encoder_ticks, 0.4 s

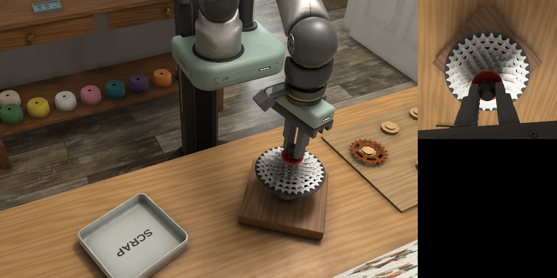R joints 6 39 -9 71 6 71 64, 645 -122 162, 0 0 -100, -98 -19 0, 19. Torso joints 453. Base. Camera 1123 -512 711, -68 30 -66, 41 91 0
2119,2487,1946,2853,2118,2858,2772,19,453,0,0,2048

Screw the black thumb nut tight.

2048,2500,1821,2850,2200,2868,3293,0,453,0,0,2048
